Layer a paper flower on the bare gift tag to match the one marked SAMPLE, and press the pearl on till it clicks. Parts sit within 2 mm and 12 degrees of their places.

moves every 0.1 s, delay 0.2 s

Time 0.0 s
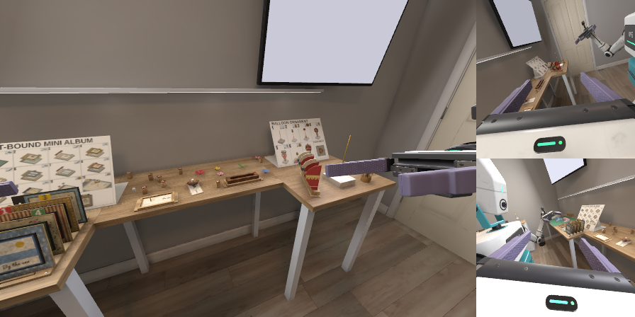C523 R546528299401507493496536593128e615586263 L415540288584507554552521417128e386595216 E492523

hold
B503500502
B511500507
B522500515
B533501523
B542501529
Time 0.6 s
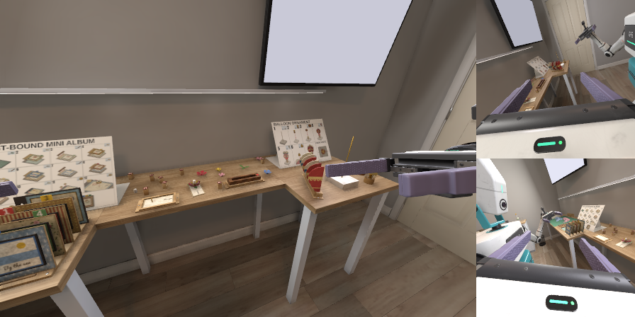C523 R546528299401507493496536593128e615586263 L415540288584507554552521417128e386595216 E492523

R499500501 L499501500 B551501534
B557502539
B562503542
R499500500 B565503544
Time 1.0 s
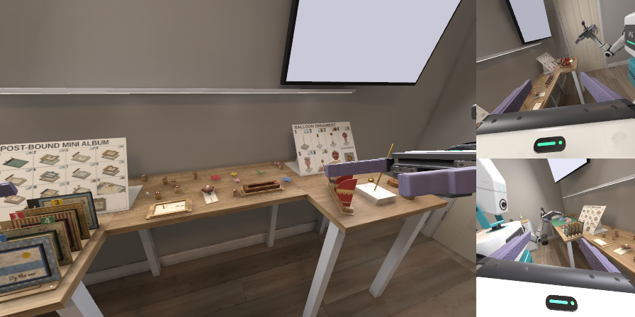C523 R546528299401507493496536593128e615586263 L415540288584507554552521417128e385595215 E492523

B567503545
B566503545
B563502544
B559502541
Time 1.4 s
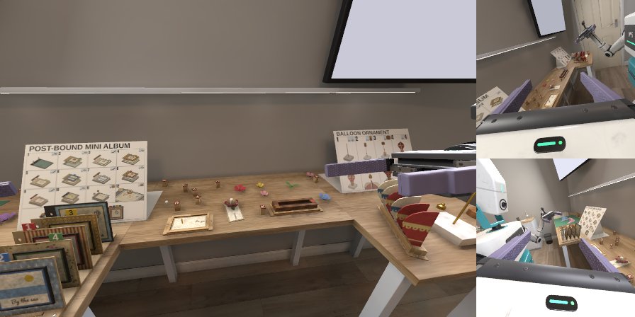C523 R546528299401507492495536593128e615586263 L415540288584507554552521417128e386595215 E492523

B553502536
B545502531
B537501526
B527500519
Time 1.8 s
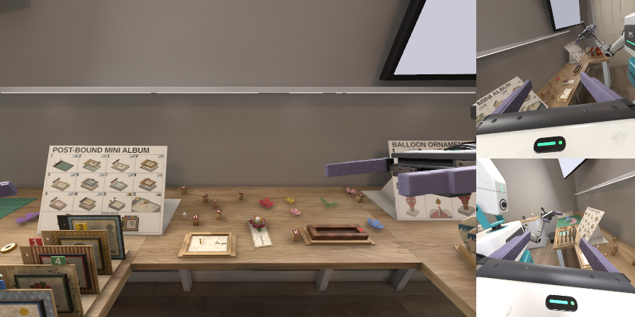C523 R546528299401507492495536593128e617586259 L415540288584507554552521417128e386595214 E492523

B516500511
L501499500 B506500504
hold
R501500499
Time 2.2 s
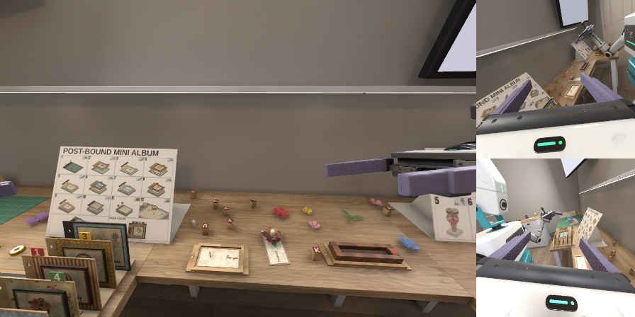C523 R546528299401507492495536593128e616586263 L415540288584507554552521417128e386595215 E492523

hold
hold
hold
E490509
E466530
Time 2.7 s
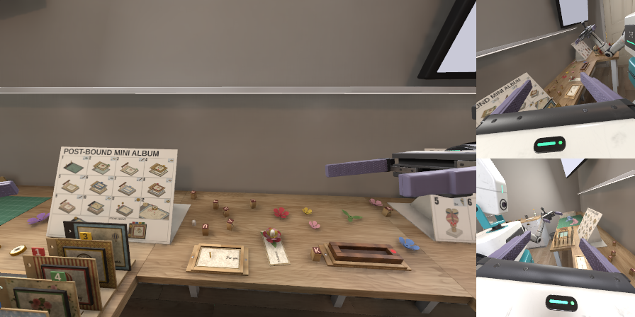C523 R546528299401507493496536593128e615586263 L415540289584507554552521417128e386595216 E492523

E439555
E422569
E428564
E453542
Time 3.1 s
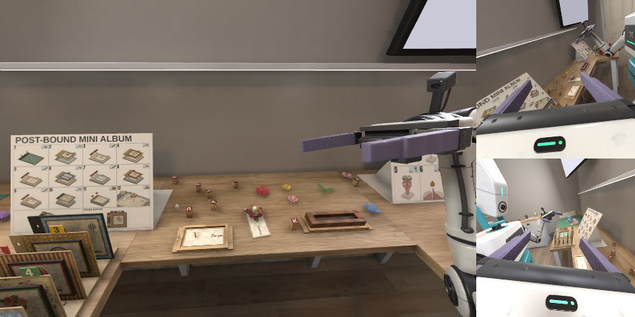C534 R530523308404507472477536590128e605581286 L404535271571507570568521429128e389590193 E480534

hold
hold
hold
hold
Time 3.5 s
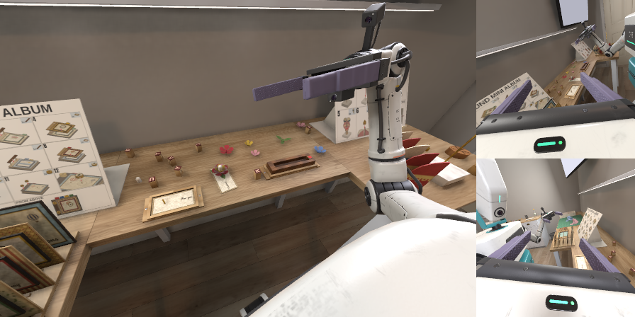C542 R516519313410507457462536585128e593577304 L397531256559507581578521441128e396586178 E471542

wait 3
R498504503500502498500
R494514510499506493500
R490527519499512487500
R489540529499517482500
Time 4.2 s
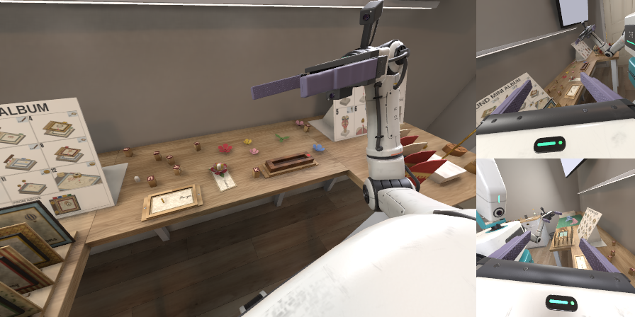C542 R515521314409509459465537586128e595577304 L397531256559507581578521441128e396586177 E471542

R493550537500522478500
R500558543502525474500
R510561546504526473500
R519558547507526473500
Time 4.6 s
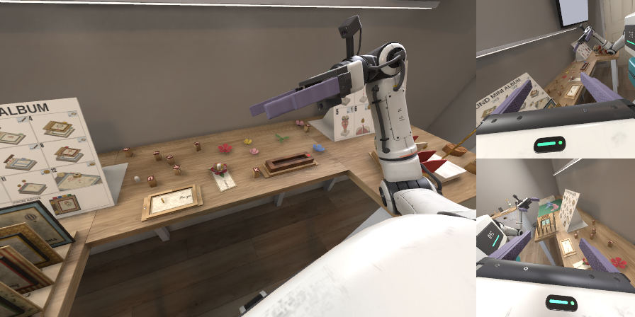C542 R511539328408536485502543590128e605571299 L397531256559507581578521441128e396586177 E471542

R527552544509524474500
R530542538510520477500
R529531532511516480500e516478493
R525521525510513484500e513479495
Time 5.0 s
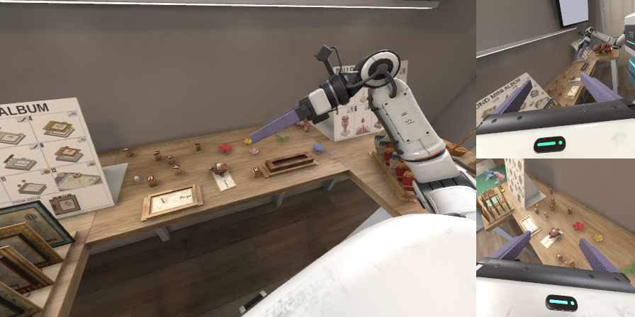C542 R520563347430568521548523585128e614563295 L397531256559507581578521441128e396586177 E471542

R518512516507508489500e508486497
R510506509504504494500e503493499
Re501496500
hold
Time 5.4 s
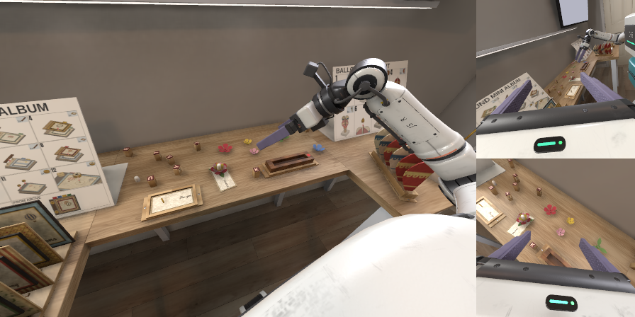C542 R530571356450577540563501577128e618557293 L397531256559507581578521441128e396586177 E471542

hold
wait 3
R500500499
hold
hold
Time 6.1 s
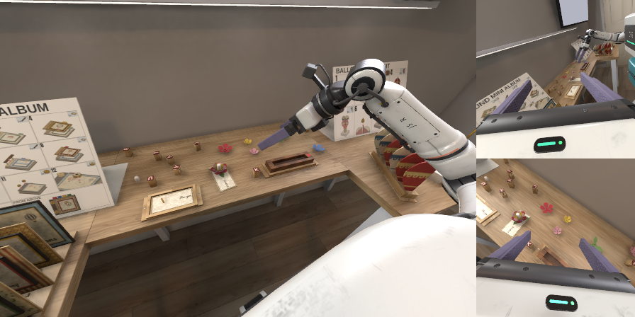C542 R530572357451577541564500577128e618556293 L397531256559507581578521441128e396586177 E471542

R502501502500500500460
R509503509500502500460
R518506518500503500460
R527510527500504500500
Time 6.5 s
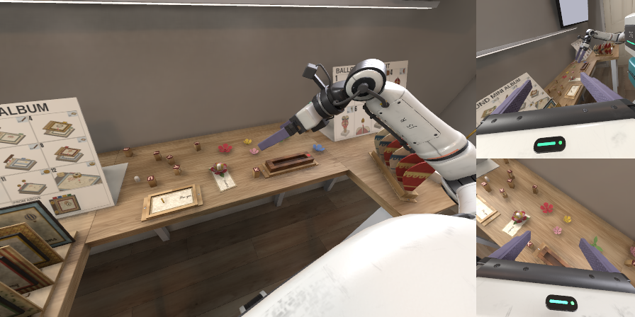C542 R531572357451577541564500577128e618557293 L397531256559507581578521441128e396586177 E471542

R531514532500505500477
R532516533500505500500
R533517533500505500500
R532517533501505499500
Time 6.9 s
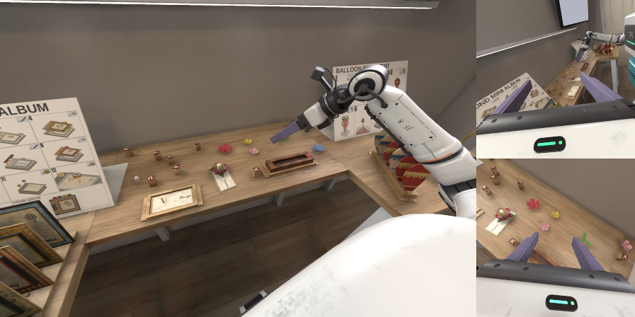C542 R543577369453577544569501573088e618562290 L397531256559507581578521441128e396586177 E471542

R531517531501506499500
R524515524
R517512517500503500500
R509506509
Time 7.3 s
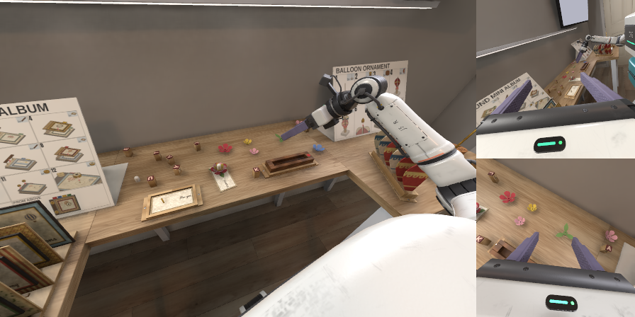C542 R556584383457577547574500567087e617563290 L397531256559507581578521441128e396586177 E471542

hold
hold
hold
R490504510
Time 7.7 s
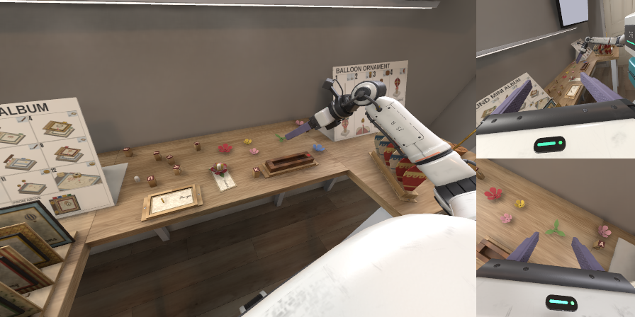C542 R560587386457577548575500566087e617563290 L397531256559507581578521441128e396586177 E471542

R482509519
R484515518
R490519512500500500497
R495519506
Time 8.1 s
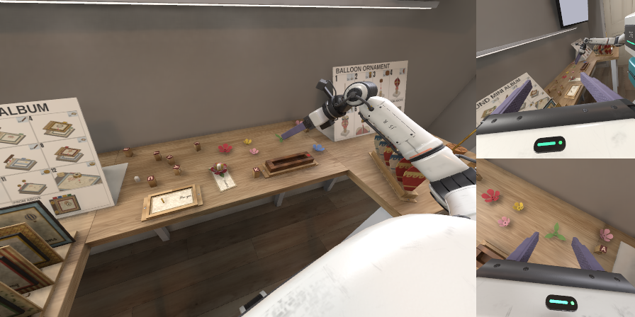C542 R555589391458577548575500566087e614562295 L397531256559507581578521441128e396586177 E471542

R498516501
R501511500501500500497
R501505500
R500501500500500500497e498504500
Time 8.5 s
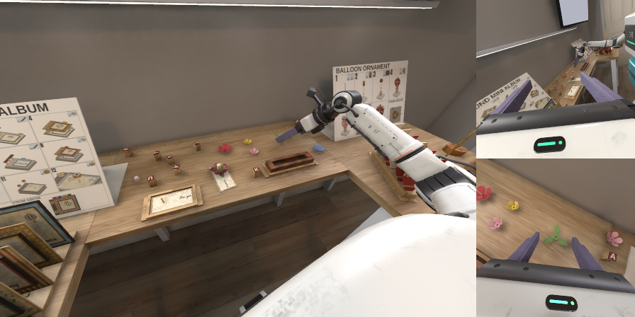C542 R553597393457577548575500566080e613565295 L397531256559507581578521441128e396586177 E471542

hold
R500500500500500500497
hold
R500500500500500500497
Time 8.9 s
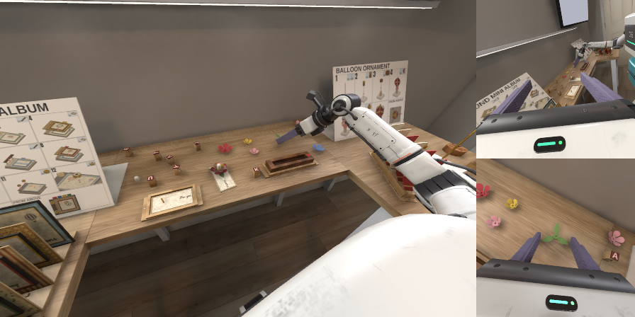C542 R553597393457577548575500566075e612566295 L397531256559507581578521441128e396586177 E471542

hold
R500500500500500500497
hold
R500500500500500500497
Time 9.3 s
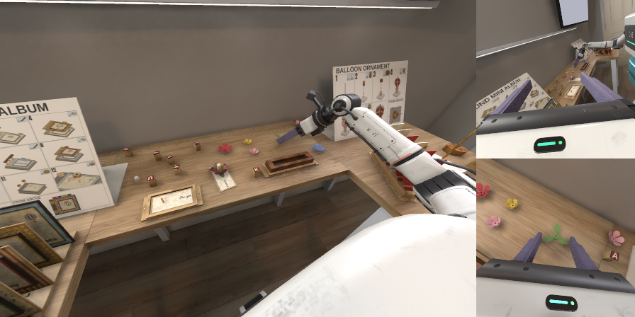C542 R553597393457577548575500566070e612566295 L397531256559507581578521441128e396586177 E471542

hold
R500500500500500500497
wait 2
R495487495
R489475488
R480469479500499500500
R473471472
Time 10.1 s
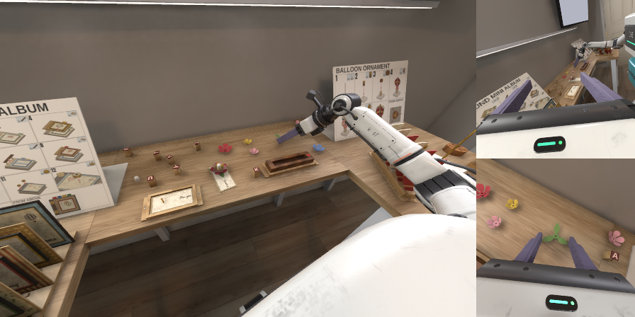C542 R552594392457576548575500566069e613564295 L397531256559507581578521441128e396586177 E471542

R468475467500498500500
R466480465e499497503
R465485463499498500500e495499506
R464487463e493500508
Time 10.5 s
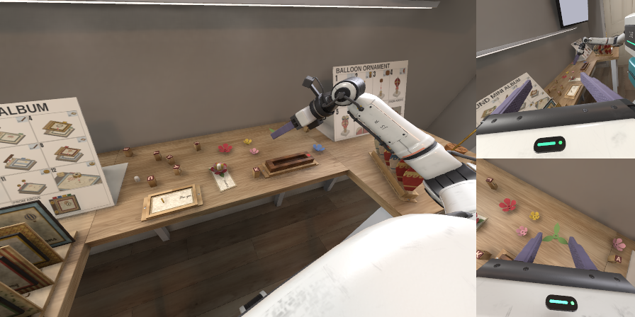C542 R540582379457577548574499568069e614560296 L397531256559507581578521441128e396586177 E471542

R464489463500498500500e490502510
R464490462
R464492462499498501500
R463494462499498501500
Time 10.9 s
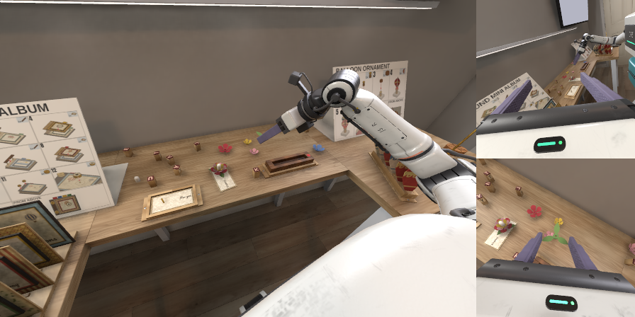C542 R524577363456577547572499569069e610561300 L397531256559507581578521441128e396586177 E471542

R463495462499498500500
R463496462500498500500
R463497462500498500500
R463498462e458505522
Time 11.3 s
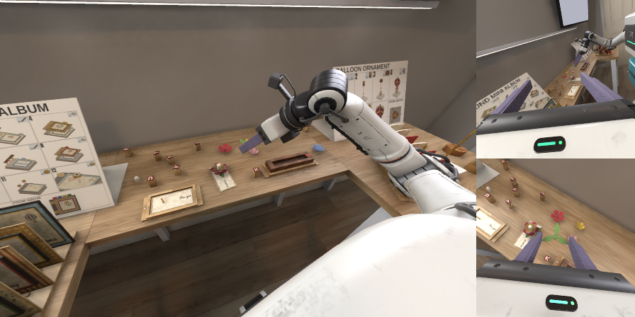C542 R508574346455577546571500570069e597565309 L397531256559507581578521441128e396586177 E471542

R463500462499498500500e461493522
R463502462e465484523
R464504462500498500500e462480521
R464506462e458479518
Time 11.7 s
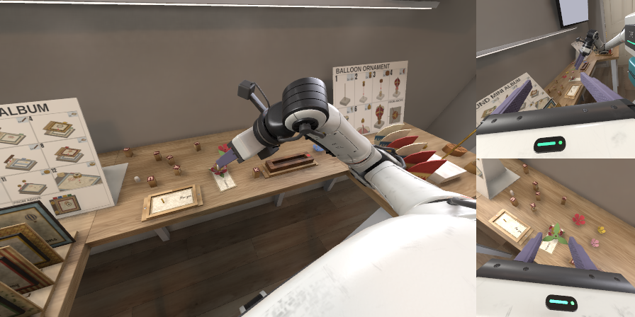C542 R492574330454577545570500572069e579563319 L397531256559507581578521441128e396587177 E471542

R464508462499498500500e456477515
R464511462499498500500e453476511
R465516463499498500500e454476507
R468519466499498501500e458478502
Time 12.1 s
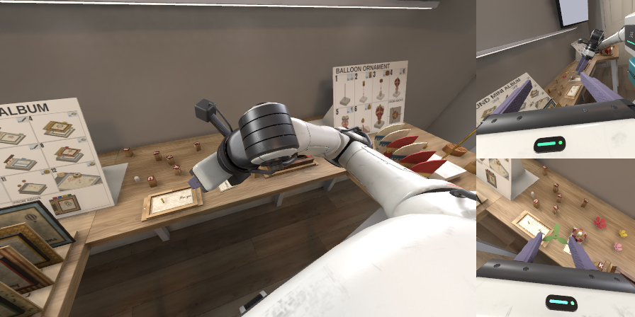C542 R476576313454577544568499573069e559553326 L397531256559507581578521441128e396586177 E471542

R476520474e470486500
R484518483e480497498
R492511492500499500500
R498504497
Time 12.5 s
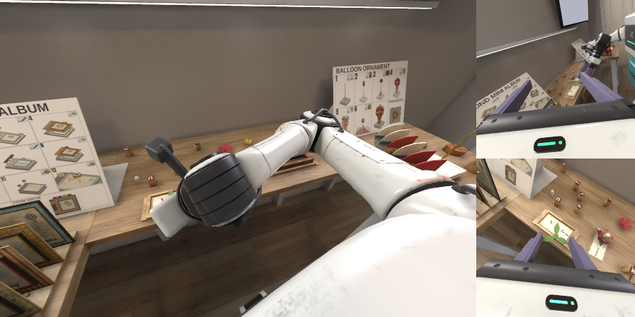C542 R464584300452577543567500574069e544547326 L397531256559507581578521441128e396587177 E471542

hold
R501500500499499500500
R500500500
hold
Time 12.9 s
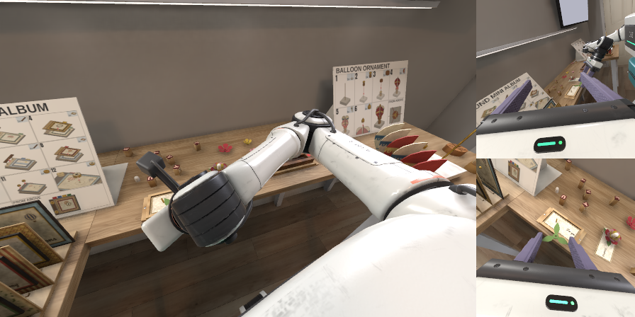C542 R462586299452577543566500575069e544547326 L397531256559507581578521441128e396586177 E471542

R499500501
R492500507
R484499513500501500500
R477500518
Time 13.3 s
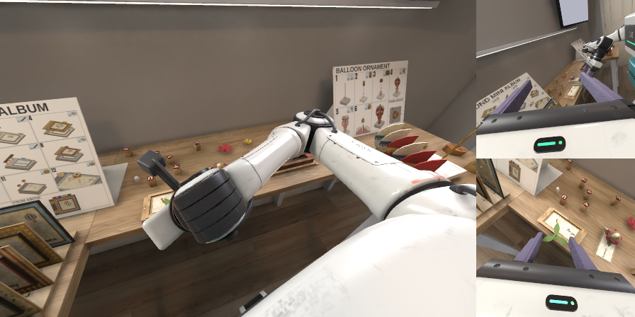C542 R462586299452577542566500575069e544547326 L397531256559507581578521441128e396586177 E471542

R474502521
R479504518
R486506512
R493506505
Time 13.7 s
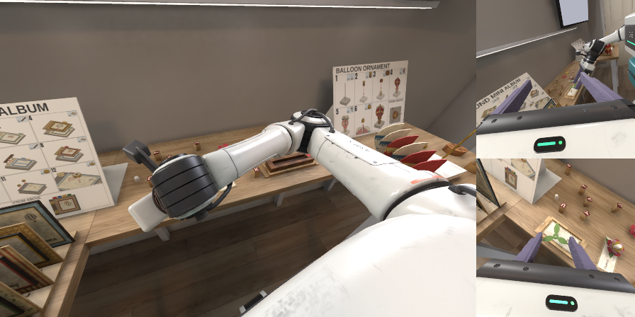C542 R452587307453577543567500574069e541547325 L397531256559507581578521441128e396586177 E471542

R498506501
R500507499
R500507500
hold
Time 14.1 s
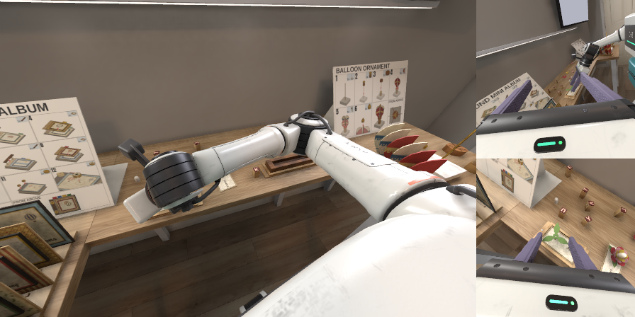C542 R449589309453577543567500575069e541549325 L397531256559507581578521441128e396586177 E471542

R501501500
hold
hold
R500505500
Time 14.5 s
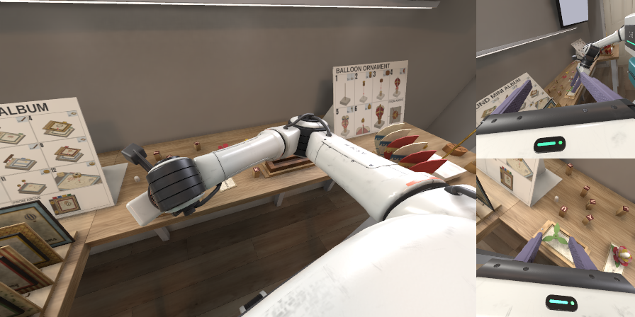C542 R449591309452577543567500575069e541549325 L397531256559507581578521441128e396586177 E471542

R500509500
R500510501
R500508500500500500509
R500505500
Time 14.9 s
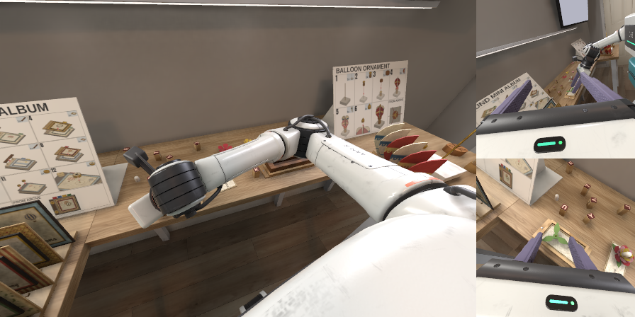C542 R449593309452577543567500575069e542551325 L397531256559507581578521441128e396586177 E471542

hold
hold
R499499500
R499491500
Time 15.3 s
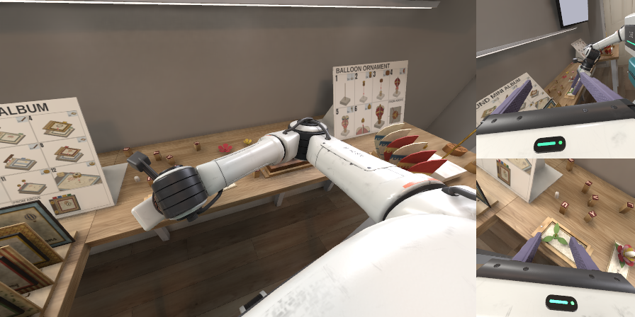C542 R450595309452577543567500575078e542552324 L397531256559507581578521441128e396586177 E471542

R501482502
R509481511500502500500
R519485523500503500497
R526486533500504500500e535489506
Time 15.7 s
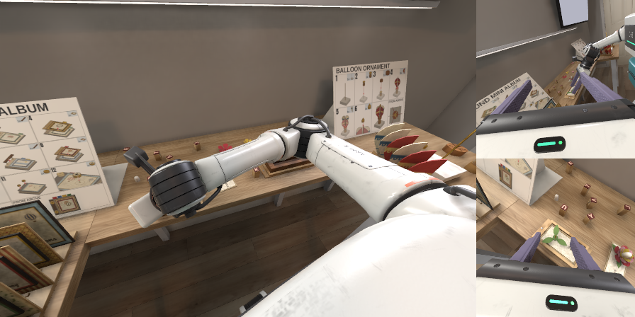C542 R450590310452577543567500574078e543549325 L397531256559507581578521441128e396586177 E471542

R531487538500505500500e543489505
R534490541500505500500e545491501
R535493542500505500500
R534495542500505500500
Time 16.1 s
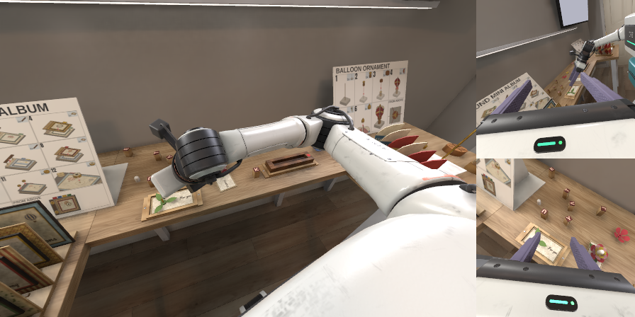C542 R462585325455577546572500570075e561545327 L397531256559507581578521441128e396586177 E471542

R534497542500506499500
R535498542500506499500
R535500542500505500500
R536502541500505500500
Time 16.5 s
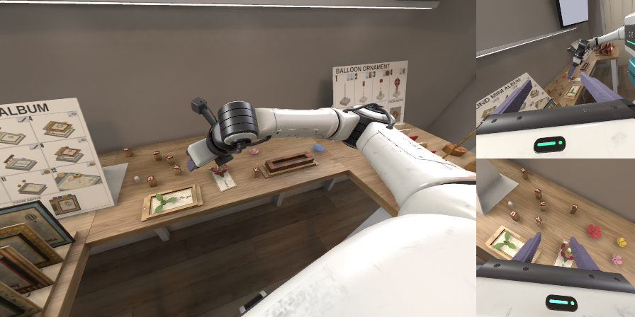C542 R477583344459577549577500564075e579543324 L397531256559507581578521441128e396586177 E471542

R535505538500505500500e529495488
R528509530501504500500
R520512519501503500500
R510509509
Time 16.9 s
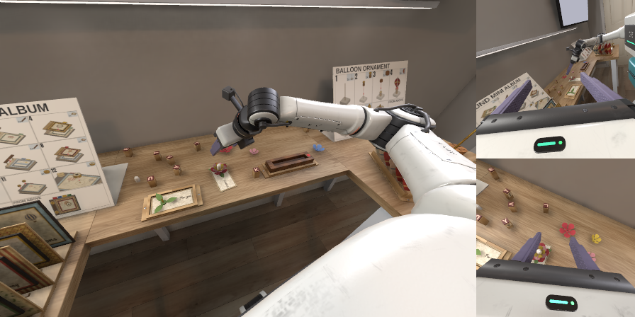C542 R492584361463577552581500558075e592542319 L397531256559507581578521441128e396586177 E471542

hold
hold
hold
R495501508
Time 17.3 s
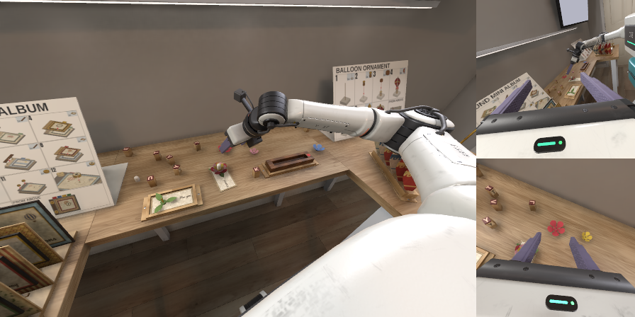C542 R496587364464577553582500557075e594543318 L397531256559507581578521441128e396586177 E471542

R489503516
R485507522
R484510523
R488513517
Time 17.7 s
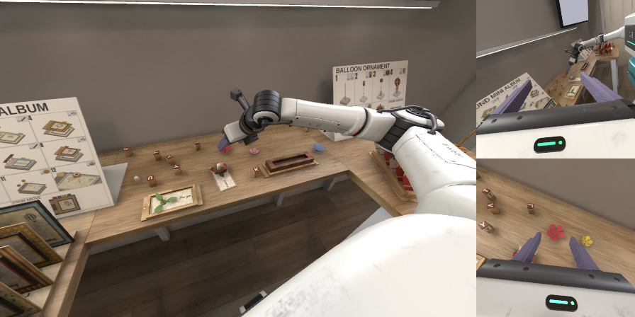C542 R493588369464577553582500557075e592543319 L397531256559507581578521441128e396586177 E471542

R494514508500500500497
R498515503
R499515501
R500510500500500501497
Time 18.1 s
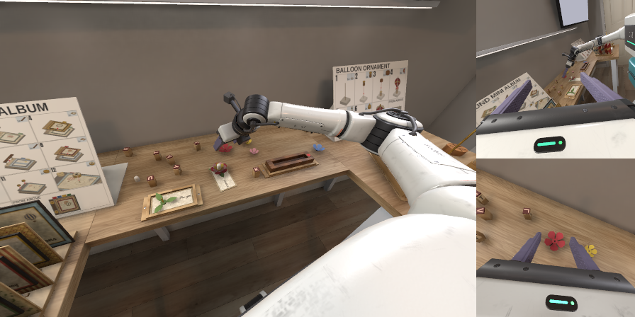C542 R489594375464577552582500557072e586547322 L397531256559507581578521441128e396586177 E471542

R501505500
R500501500500500500497
hold
R500499500500500500497
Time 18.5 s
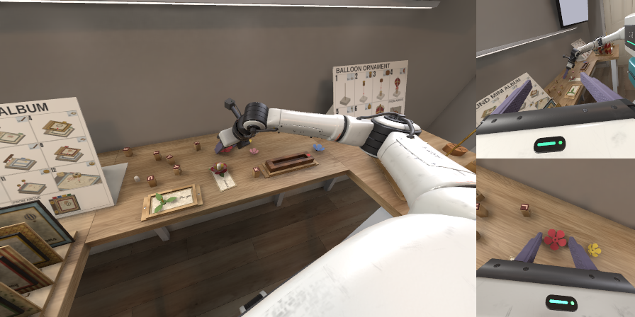C542 R489597375464577552582500557066e586548321 L397531256559507581578521441128e396586177 E471542

hold
R500500500500500500497
hold
R500500500500500500497
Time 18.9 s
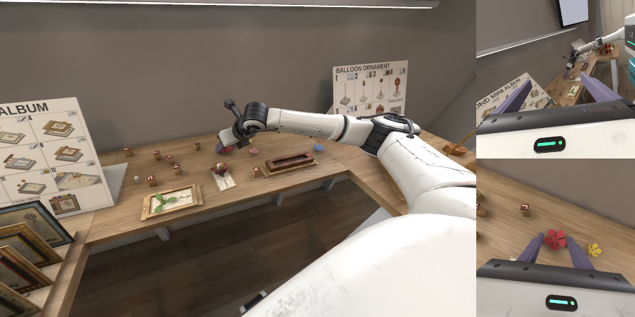C542 R489597375464577552582500557060e586548321 L397531256559507581578521441128e396586177 E471542

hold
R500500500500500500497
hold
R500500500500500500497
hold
